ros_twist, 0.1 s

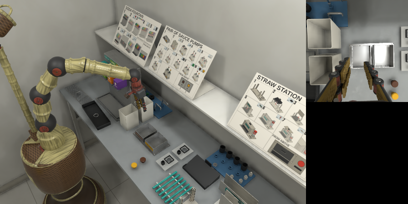R 580 -286 251, 17 0 -99, 0 -100 0, 34. Base. Camera -140 -1342 1398, 46 60 -65, 79 -62 -2

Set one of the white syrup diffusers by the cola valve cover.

twist: {linear: {x: 0.000, y: -0.005, z: -0.001}, angular: {x: 0.00, y: 0.00, z: 0.00}}
gripper: {position: 0.034}
cmd_vel: {linear: {x: -0.004, y: -0.212}, angular: {z: 0.00}}
